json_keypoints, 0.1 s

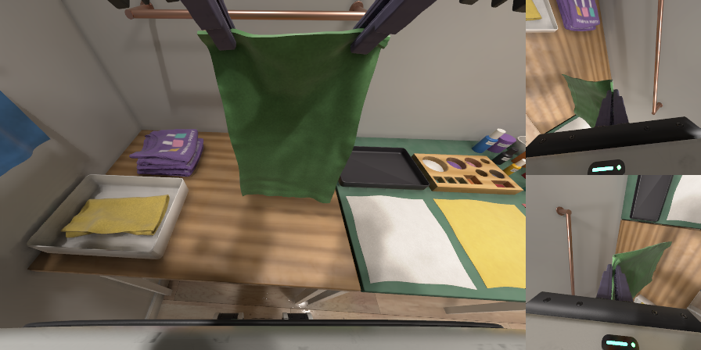R 418 -126 1224, 69 10 -71, -72 4 -69, 6. L 428 50 1223, 68 -18 -71, 72 -4 69, 3. Base. Head 0 50. Camera 147 0 1280, 64 0 -77, 0 -100 0
{"right": {"points": [334.7, -137.6, 1309.1, 427.5, -126.1, 1232.8, 408.5, -125.1, 1214.4]}, "left": {"points": [346.7, 70.8, 1309.0, 436.2, 49.1, 1231.3, 419.8, 50.0, 1215.5]}, "base": [0.0, 0.0, 0.000], "head": [0.001, 0.872]}

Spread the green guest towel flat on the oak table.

{"right": {"points": [341.9, -136.6, 1308.3, 435.8, -125.1, 1233.2, 416.0, -124.1, 1213.8]}, "left": {"points": [353.8, 71.9, 1308.2, 443.2, 50.2, 1230.5, 428.7, 51.0, 1216.2]}}
